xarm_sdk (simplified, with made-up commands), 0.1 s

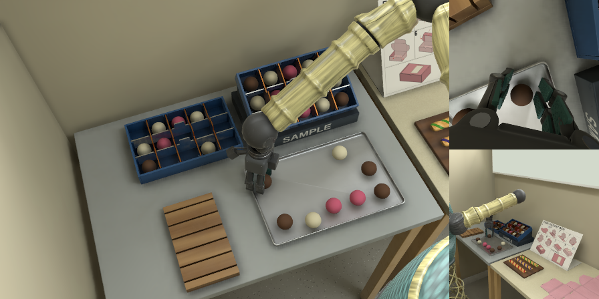R 634 -119 891, 1 1 -100, 38 -93 -1, 52. Base. Camera 180 387 2100, 41 -35 -84, -72 -69 -6
arm.set_servo_cartesian([634.1, -118.9, 890.6, -179.7, -0.5, 22.2])
arm.set_gripper_position(395)
base.move(0.0, 0.0, 0.0)

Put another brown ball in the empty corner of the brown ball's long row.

arm.set_servo_cartesian([633.6, -119.1, 889.6, -179.8, -0.3, 22.3])
arm.set_gripper_position(289)
base.move(0.2, 0.0, 0.0)
